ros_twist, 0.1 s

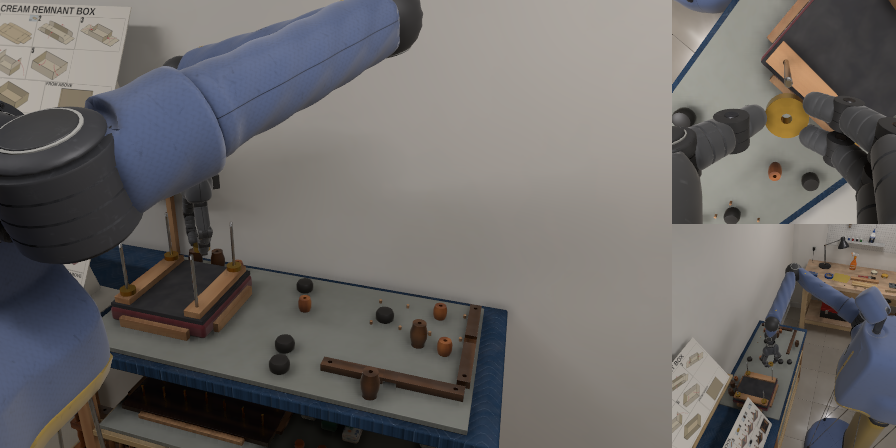R 618 -48 249, 0 0 -100, 77 64 0, 28, tips 0 -26 176, 15 25 177, -15 24 177. Base. Camera -352 -666 801, 87 27 -41, 30 -95 1

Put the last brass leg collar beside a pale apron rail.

twist: {linear: {x: -0.015, y: 0.017, z: -0.003}, angular: {x: -0.03, y: 0.02, z: 0.00}}
gripper: {position: 0.014}
thumb: {thumb_x: 0.000, thumb_y: 0.000, thumb_z: 0.000}
index: {index_x: 0.000, index_y: 0.000, index_z: 0.000}
middle: {middle_x: 0.000, middle_y: 0.000, middle_z: 0.000}
cmd_vel: {linear: {x: 0.000, y: 0.000}, angular: {z: 0.00}}
